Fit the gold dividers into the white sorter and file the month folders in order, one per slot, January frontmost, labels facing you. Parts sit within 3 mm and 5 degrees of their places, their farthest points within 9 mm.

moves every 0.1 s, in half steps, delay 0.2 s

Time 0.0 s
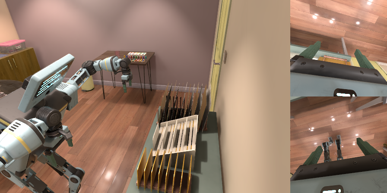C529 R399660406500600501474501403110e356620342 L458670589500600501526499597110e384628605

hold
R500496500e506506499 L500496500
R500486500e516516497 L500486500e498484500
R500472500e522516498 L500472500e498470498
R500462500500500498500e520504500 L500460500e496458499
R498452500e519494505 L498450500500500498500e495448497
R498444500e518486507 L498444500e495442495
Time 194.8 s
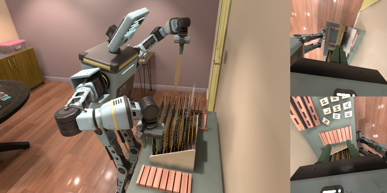C529 R501654406501600501404501527050e423604397 L565604596495600501596506474001e524580652

L599484464e540470418
L596492456500500500500e532466409
L575494444e528470408
L550496428e526482410
L517494412e519486423
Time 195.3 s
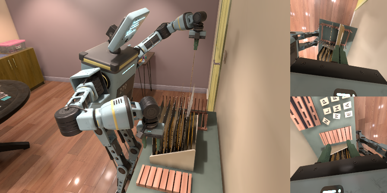C529 R501655406501600501404500527050e423604397 L590597586494600502596506474001e534570631

L492506400e515494434
L477496394e506488442
L469498396e502488441
L466502398498500500500e502490441
L466498398e499490437
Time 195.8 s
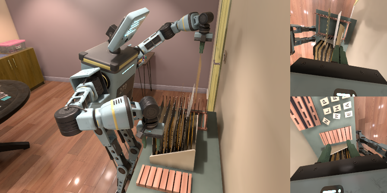C529 R501654406501600501404501527050e423604397 L591596561495600502596505474001e539566610

L466500398e496496432
L464500399e493494428
L462500399
L462506401
L464506401
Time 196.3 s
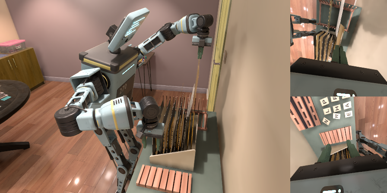C529 R501655406501600501404501527050e423604397 L581596532495600501596505473001e538564591

L464512403e479508418
L467528419e484510436
L470542436e493514461
L481548465
L491542485
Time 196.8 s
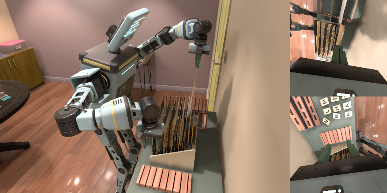C529 R501655406501600501404501527050e423604397 L571601507495600501596506473001e535566570

L498522498498502500500
hold
hold
hold
L494510501500500498500
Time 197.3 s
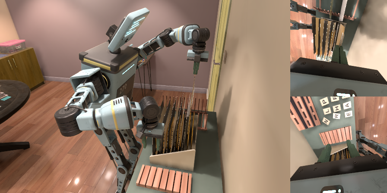C529 R501655406501600501404501527050e423604397 L569608504494600501596506473001e536569569

L490526502498498498500
L492550503
L498574502e518520521
L502588502
L502588500
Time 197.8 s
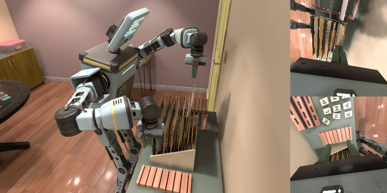C529 R501655406501600501404501527050e423604397 L568616504495600500596505473001e538570573

L500582500
L500570500e513524506
L500556500e509518503
L500546500e507516503
L500534500
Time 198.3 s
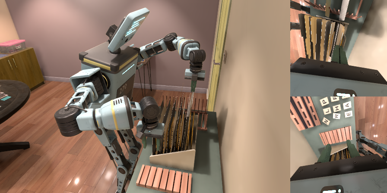C529 R501655406501600501404500527050e423604397 L568638504495600500596505474001e543578576

L498530502
L498516500
L500504500
hold
hold
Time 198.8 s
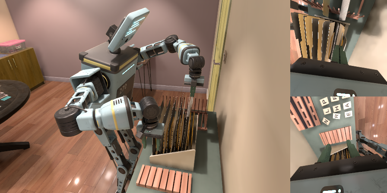C529 R501655406501600501404501527050e423604397 L568646504496600500596504474001e545581576

L500498500500502498510
L500500500500502498507
L500500500500500500500
hold
L500490500
L502472500
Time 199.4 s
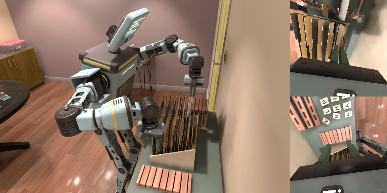C529 R501655406501600501404501527050e423604397 L568646504496600500596504473006e545581576

L507456515
L514452542
L523464573500500500511e503476564
L529488592e507486582
L528508601e508498590
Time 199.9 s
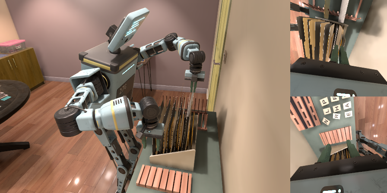C529 R501655406501600501404501527050e423604397 L570637508496600500596504473006e544578580

L529520603500500502500e508508590
L530524598e503514587
L530530598e500518581
L529534596502500502500e497520574
L527544593e498526565
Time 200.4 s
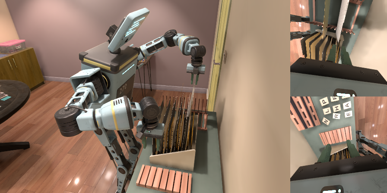C529 R501655406501600501404500527050e423605397 L577639535496600500596504473017e546578604

L527544593e496530566
L527542593500498502500e489524565
L527544593
L528546590
L526550587502500502500
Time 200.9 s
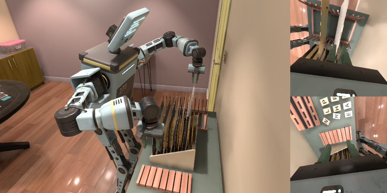C529 R501655406501600501404501527050e423604397 L585651561494600501596506474017e544585623

L524552579
L519548562
L509542537500500500500e495516517
L503528516e499506504
L501512506
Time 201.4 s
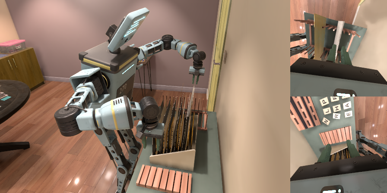C529 R501655406501600501404501527050e423604397 L591664584493600502596507474017e541593636

hold
hold
hold
L500508498
L500520498
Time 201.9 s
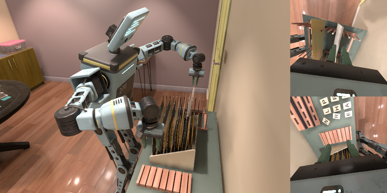C529 R501655406501600501404501527050e423604397 L591668586494600502596507474017e541594637

L500530498
L498534500
L498528500
L498518500
L500508500
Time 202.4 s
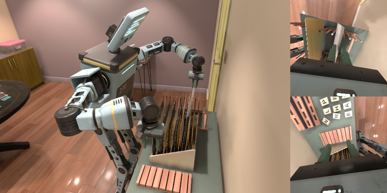C529 R501655406501600501404501527050e423604397 L591674586493600502596507474017e542597636

hold
hold
L500500500500500502483
hold
L500500500500500500500
hold
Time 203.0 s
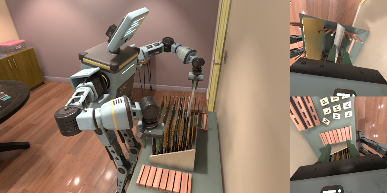C529 R501655406501600501404501527050e423604397 L591676586493600502596507474015e542598636

L502496500
L500480500
L500458502e493476505
L501432504
L499412506
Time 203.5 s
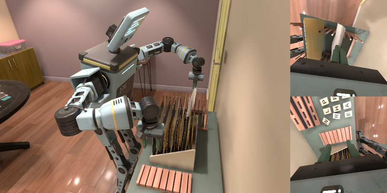C529 R501655406501600501404501527050e423604397 L591674586493600503596508474002e542597636

L499400506
L501398508
L505394505502500500500e489458496
L510394500e492456487
L526402487e505460462
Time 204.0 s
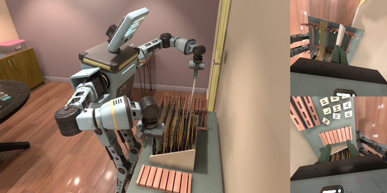C529 R501655406501600501404501527050e423604397 L591651588493600502596507474002e539589639

L542410474e516464440
L539422454e519468427
L525434437e518470422
L502442422e510470429
L482446414e506472434
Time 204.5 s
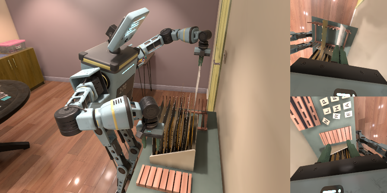C529 R501655406501600501404501527050e423604397 L598625583493600502596507474002e541578627

L473454407e501478439
L471460406e499476435
L469470404498502500500e499480435
L469474404e498486433
L468474402e494484424
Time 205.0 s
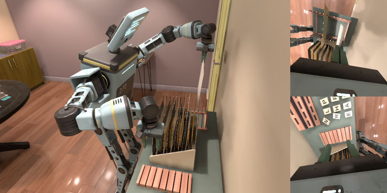C529 R501654406501600501404501527050e423604397 L595611559493600502596507474002e542571608

L466478400
L466486400
L466486400
L464492399e480502410
L464498401e474506409
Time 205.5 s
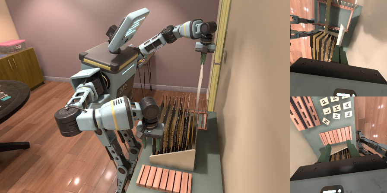C529 R501655406501600501404501527050e423605397 L586605532493600502596507473002e541568587

L465506407e472510414
L467518421
L479524449
L487526474
L495518493
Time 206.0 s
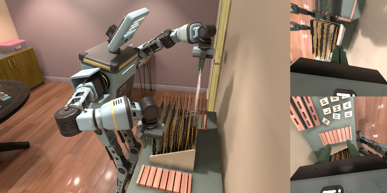C529 R501655406501600501404500527050e423604397 L576605506493600502596508473002e534571563

L498506500498500500500
hold
L500500500
L500502500
L494512503500500498500
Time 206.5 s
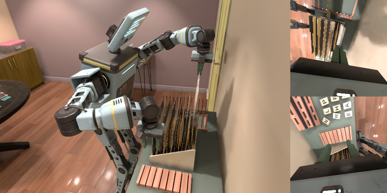C529 R501655406501600501404501527050e423604397 L575609502493600501596507473002e535572563

L491526506
L494550503
L498574500e519518525
L502588500e522526518
L502588500e519528517
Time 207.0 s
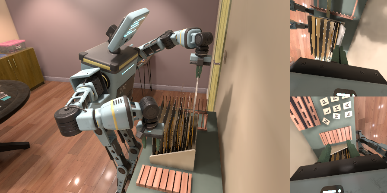C529 R501654406501600501404501527050e423604397 L573615503494600501596506473002e537572567

L502582500
L502570502
L500556500
L500546500
L500534500
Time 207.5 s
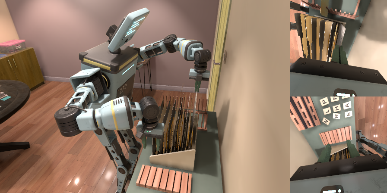C529 R501655406501600501404501527050e423604397 L574638503494600501596506473002e543580571

L498528500
L498514500
L500504500
hold
hold
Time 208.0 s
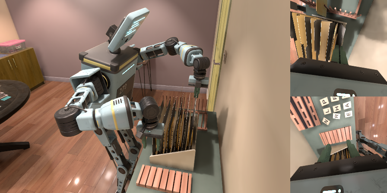C529 R501655406501600501404501527050e423604397 L574647503494600501596506473002e544584572

L500502500
hold
L500502500
L500502500500500498510
L500502500500500498506
L500498500
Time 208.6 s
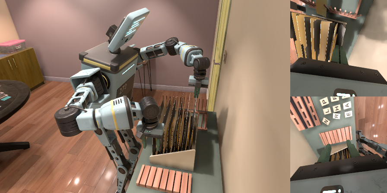C529 R501655406501600501404501527050e423604397 L574647503494600501596506473002e544585571

L500482500e493486497
L501462504
L502450524
L501456551500500502512
L500472577
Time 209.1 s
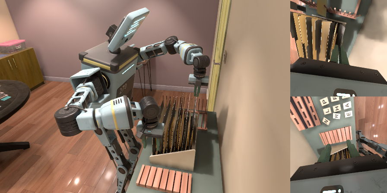C529 R501654406501600501404501527050e423604397 L574643503495600501596505473006e543582572

L499492594e509478596
L496506600e504482601
L494514601e502492599
L495520598e499500594
L497528596e496508590
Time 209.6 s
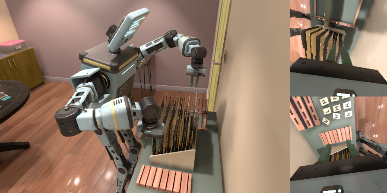C529 R501655406501600501404500527050e423604397 L573638524494600501596506473018e545576593

L497526594
L495534594
L496536592500498502500
L496538592e481522577
L496538592502500502500e477522573
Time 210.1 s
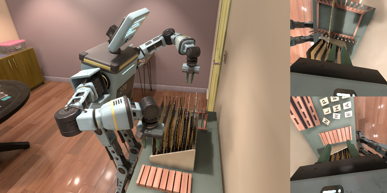C529 R501655406501600501404501527050e423605397 L572645550495600501596505473018e543578619

L498538590e474526572
L498540590e472532570
L496544588e471554574
L496542580
L496546570
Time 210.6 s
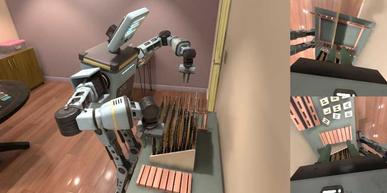C529 R501655406501600501404500527050e423604397 L571656576494600502596507474018e537586640

L498542545
L498532523
L499518508
hold
hold
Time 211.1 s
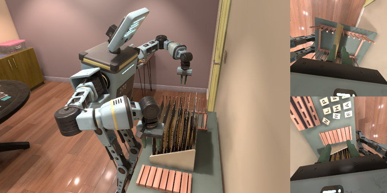C529 R501655406501600501404501527050e423604397 L570667592494600502596507474018e531596652

hold
L500508498
L500518498
L498528500
L498532500
L498526500
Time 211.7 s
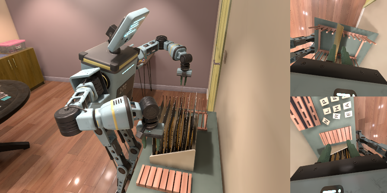C529 R501655406501600501404501527050e423604397 L570670592494600503596507474018e531597652

L498516500
hold
hold
L500500500500500500482
hold
